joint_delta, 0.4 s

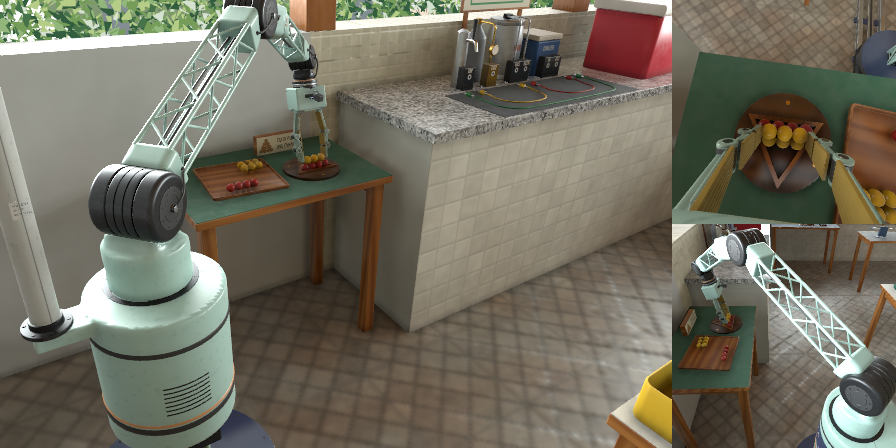R joints 48 61 59 -11 69 -43, 628 -761 806, -23 0 -97, 1 100 0, 86. Torso joints 22. Base. Camera -972 215 1539, 72 -49 -48, -55 -84 3

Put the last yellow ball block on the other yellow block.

R500499501500500500513 B500500500
